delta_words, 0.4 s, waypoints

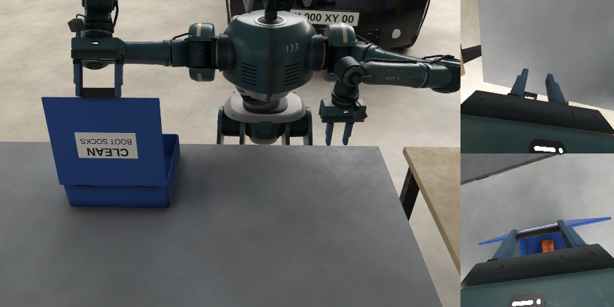R -312 489 891, -2 82 -57, -100 0 4, 80. L 288 698 983, -1 100 1, -100 -1 -3, 36. Base. Camera 831, -1 60 80, 100 1 0

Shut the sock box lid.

R right 4 down 31 away 89 tipaway 3 close 20 L right 0 B500500500
